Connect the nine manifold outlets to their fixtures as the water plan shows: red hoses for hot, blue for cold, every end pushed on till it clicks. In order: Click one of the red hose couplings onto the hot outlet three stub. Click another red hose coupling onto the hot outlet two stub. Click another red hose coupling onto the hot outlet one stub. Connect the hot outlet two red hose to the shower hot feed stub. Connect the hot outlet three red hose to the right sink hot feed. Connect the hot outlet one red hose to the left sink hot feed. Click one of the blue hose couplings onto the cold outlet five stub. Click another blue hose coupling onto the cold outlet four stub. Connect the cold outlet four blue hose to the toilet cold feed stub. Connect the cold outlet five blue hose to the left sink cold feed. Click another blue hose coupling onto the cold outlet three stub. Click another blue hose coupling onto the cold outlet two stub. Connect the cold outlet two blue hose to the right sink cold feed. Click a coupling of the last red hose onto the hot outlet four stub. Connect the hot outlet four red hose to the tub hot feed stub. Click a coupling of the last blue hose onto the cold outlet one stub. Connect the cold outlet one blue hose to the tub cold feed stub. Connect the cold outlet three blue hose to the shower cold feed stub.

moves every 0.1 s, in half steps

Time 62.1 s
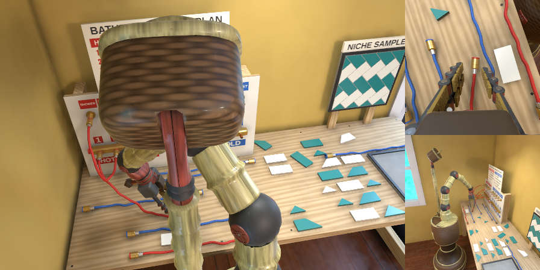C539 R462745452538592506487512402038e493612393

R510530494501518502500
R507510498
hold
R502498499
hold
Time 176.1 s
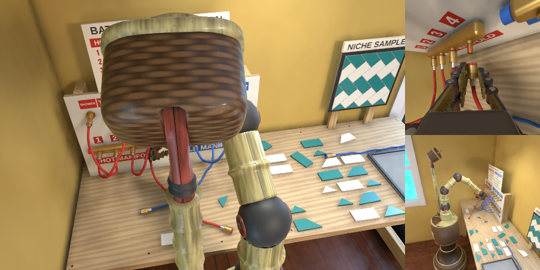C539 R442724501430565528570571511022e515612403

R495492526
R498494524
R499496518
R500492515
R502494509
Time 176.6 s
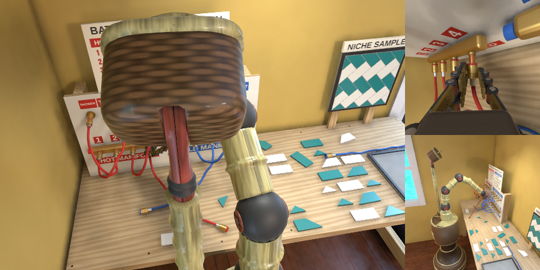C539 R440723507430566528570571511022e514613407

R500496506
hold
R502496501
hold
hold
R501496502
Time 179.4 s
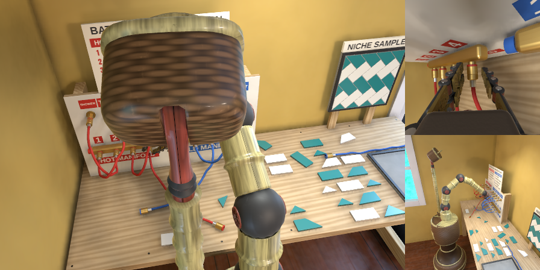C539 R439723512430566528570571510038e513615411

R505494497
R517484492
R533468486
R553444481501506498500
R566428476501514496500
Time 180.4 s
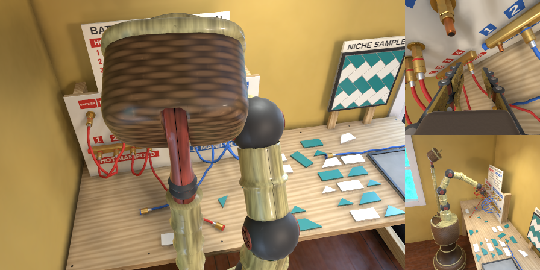C539 R463696502449572547576563484038e523598380

R552452468493542488500
R549468461493540488500
R546478456493540488500
R544496451492540490500
R541516445492540490500
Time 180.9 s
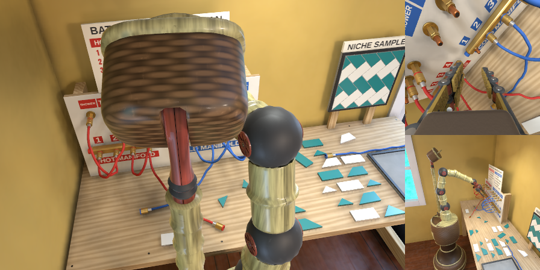C539 R473689494473579556571555457038e527593364

R538532442492540490500
R535542437492542490500
R535556430490548489500
R536568425488554489500
R537578423487558488500
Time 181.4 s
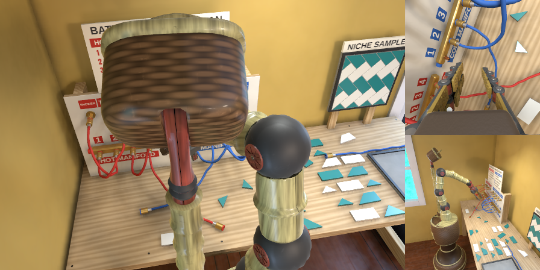C539 R483702476504584554550545426038e528594360

R537586423485562488500
R537590423482566489500
R534588424481566493500
R533586428481566495500
R535588430480566497500
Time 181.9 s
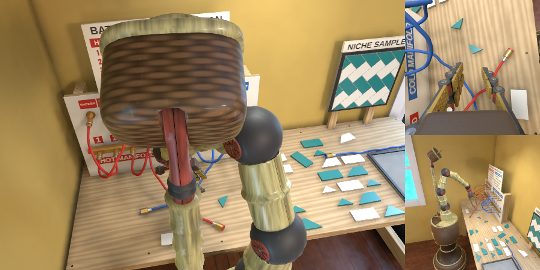C539 R490721459533588533510532406038e518597372

R535588435479566501500
R534588439479564503500
R533578453483556504500
R528568464486544505500
R523548477491528504500
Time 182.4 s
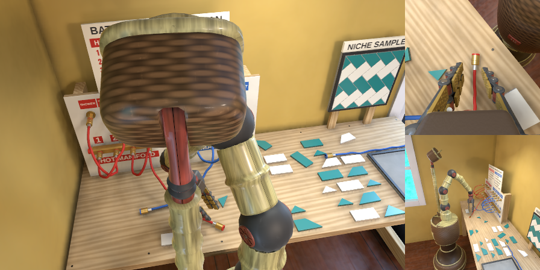C539 R499745444540591496456515412038e509603389

R516530486495516503500
R507512496
hold
R502496499500500500500
R502496499
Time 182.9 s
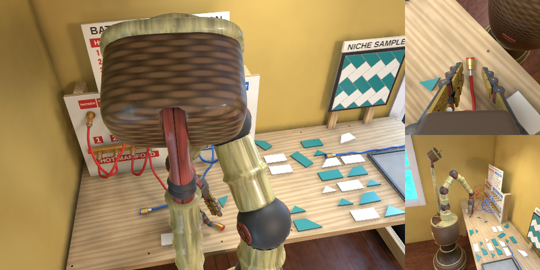C539 R500749442539592490449513415038e508605392

hold
R506504500
R513514499
R516522500
R518524501
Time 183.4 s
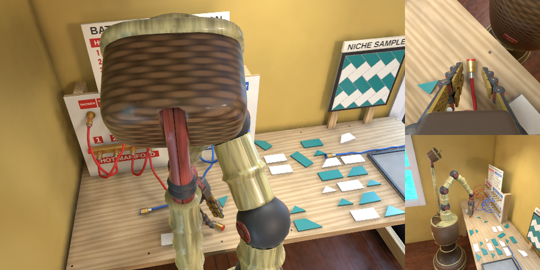C539 R502753443539592490449512415038e508606394

R516524500
R517524496
R514522495500498500500
R511518497
R509512498500500500500
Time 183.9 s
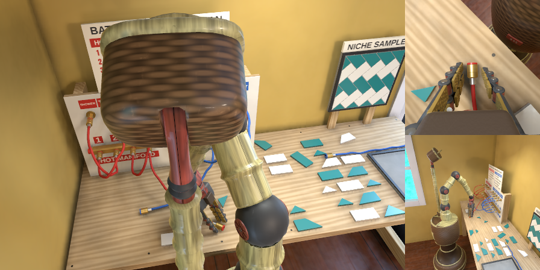C539 R505759442539592490450512414038e507608398

R507506498
R505502497500500500462
hold
hold
hold
hold
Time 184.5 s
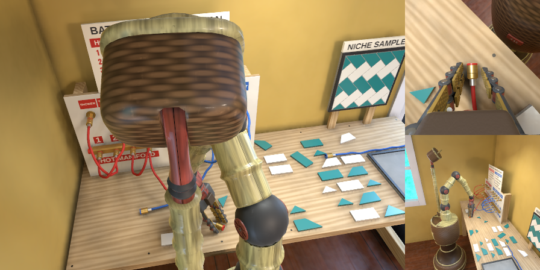C539 R506759442539592490450512414038e507609398

hold
hold
hold
hold
hold
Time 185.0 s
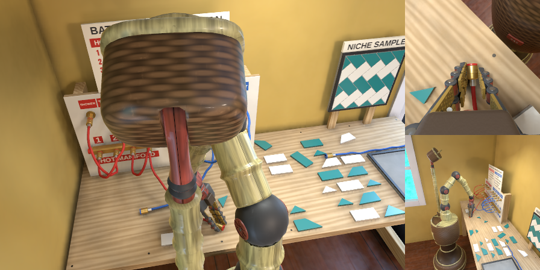C539 R506760442539591490450512414022e507609398

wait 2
R491480502500494500500
R479458503499486502500
R457432505499474502500
R443418506498464501500
R423408509498456499500
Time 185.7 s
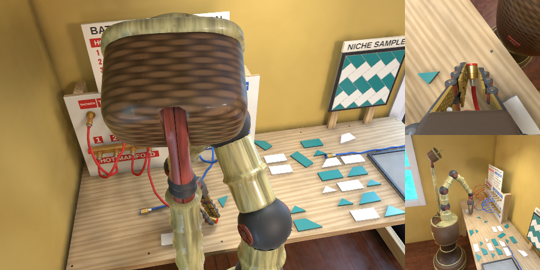C539 R498748443540592497465512407022e508604390

R413404510496450501500
R406404513496446501500
R403404514496444501500
R403406516496444501500
R402406518496442501500
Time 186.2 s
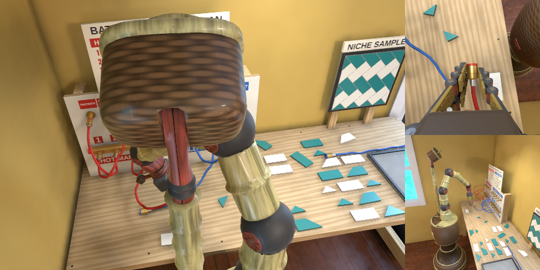C539 R474725446538592513511509401022e509599378

R404408521496440499500
R403408524496438499500
R402410528496438499500
R403410531498438499500
R402412535498436499500
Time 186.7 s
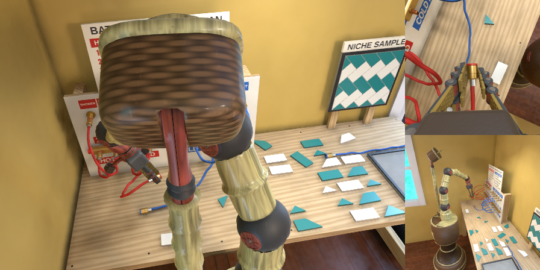C539 R451704452529592526556506417022e507598375

R403414539498436499500
R403420547499434498500
R403426555501434498500
R404434566501434498500
R410444578501434498500
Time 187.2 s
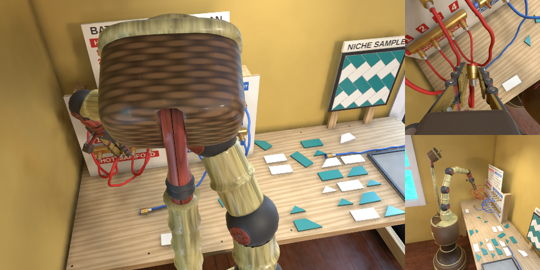C539 R423683466511592537594502466022e499599380

R418466592501438498500
R430484604500444500500
R449500600502456501500
R470504585502468501500
R489504559504480501500
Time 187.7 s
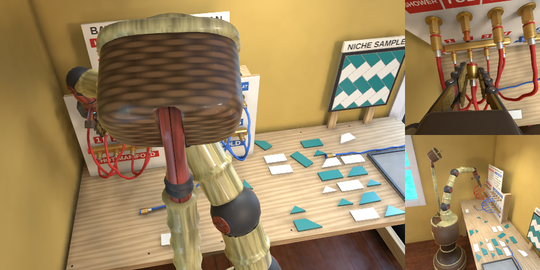C539 R407680490497593538600500509022e488606394

R497498534503488503500
R502496515501494502500
hold
hold
hold
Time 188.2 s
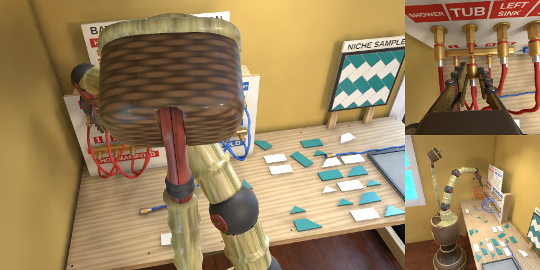C539 R406680495494592538599500515022e488608396

hold
hold
hold
R505498497
hold
hold
